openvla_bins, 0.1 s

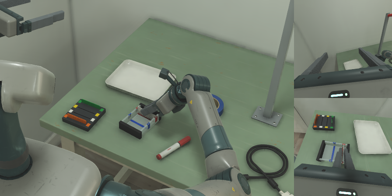R -1 41 1646, -56 29 78, 59 -53 61, 9. L -290 -253 1362, 62 -34 70, 77 43 -47, 128. Camera 1148, 2 -76 -66

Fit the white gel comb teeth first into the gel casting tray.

128 126 126 128 128 128 31 128 128 128 128 128 128 255
